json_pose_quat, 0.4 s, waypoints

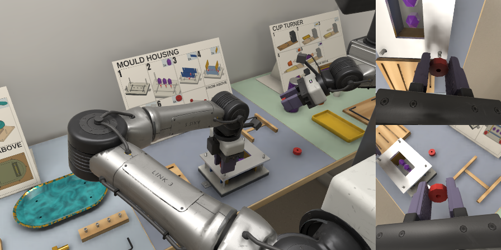R 476 -203 193, 50 64 -58, 79 -62 0, 26. L 420 60 109, 0 0 -100, -99 14 0, 27. Base. Camera -74 454 693, 70 -40 -59, -50 -86 -1
{"right": {"position": [0.476, -0.203, 0.193], "rotation": [0.200, -0.799, -0.390, -0.412], "gripper": 0.026}, "left": {"position": [0.420, 0.060, 0.109], "rotation": [0.000, 0.658, -0.753, -0.002], "gripper": 0.027}, "base": [0.000, 0.000, 0.000]}

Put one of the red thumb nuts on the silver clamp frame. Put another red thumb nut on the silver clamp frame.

{"right": {"position": [0.492, -0.151, 0.162], "rotation": [0.091, -0.813, -0.516, -0.252], "gripper": 0.000}, "left": {"position": [0.420, 0.060, 0.110], "gripper": 0.000}}
